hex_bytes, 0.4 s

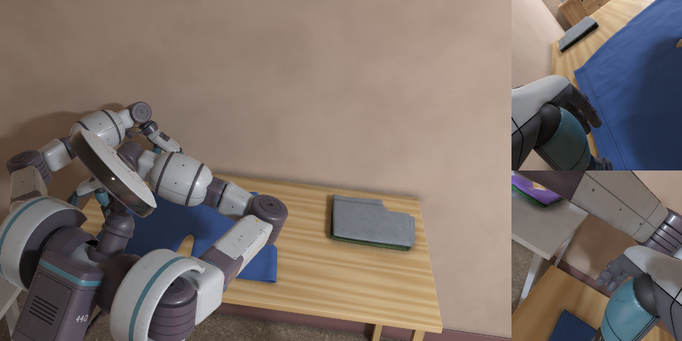R -451 1080 1461, 0 100 0, -99 0 17, 107, tips 22 -6 153, 30 121 155, 6 122 154. L -273 1147 1862, 0 100 -1, -99 0 16, 49, tips 21 -23 153, 30 -93 154, 6 -93 154. Base. Camera 1224, 3 52 86, 100 -5 0

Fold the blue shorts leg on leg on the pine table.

8057F792D8008008005EB8038BA8037FE74B80280174D8007F980888480080080095D800800800800800800800800800800800800
